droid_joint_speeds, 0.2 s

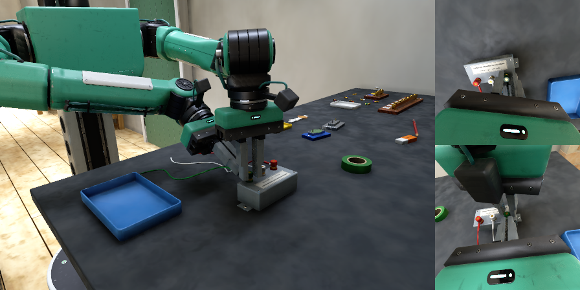R joints 85 11 -101 88 -156 70 92, 742 54 59, 85 6 -52, 7 -100 -1, 3. L joints 80 6 -68 48 -112 96 23, 775 53 61, 4 -1 -100, -28 -96 0, 17. Torso joints 578. Camera 1137 -293 301, -75 57 -35, 62 79 -4

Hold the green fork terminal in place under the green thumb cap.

[0.00, 0.00, 0.00, 0.00, 0.00, 0.00, 0.00, 1.00, -0.03, -0.02, 0.09, -0.02, -0.13, 0.09, 1.93, 0.75, 0.000]
